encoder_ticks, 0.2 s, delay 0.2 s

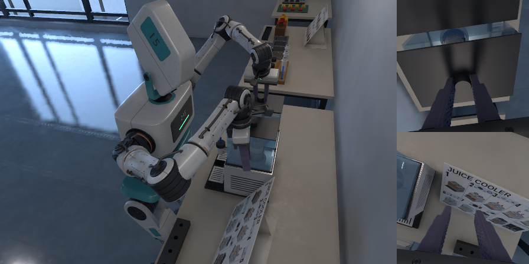R joints 118 34 -85 103 111 -100 61, 423 -120 1121, 15 3 -99, 19 -98 0, 42. L joints 145 35 -122 102 120 -104 143, 401 264 1134, 0 35 -94, -100 -2 -1, 29. Torso joints 340. Base. Camera 535 -789 1809, -30 71 -63, 94 34 -6
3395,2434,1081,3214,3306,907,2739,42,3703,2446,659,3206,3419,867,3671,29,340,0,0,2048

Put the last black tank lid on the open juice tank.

3395,2434,1081,3215,3306,907,2739,42,3687,2448,655,3236,3405,891,3691,0,340,0,0,2048
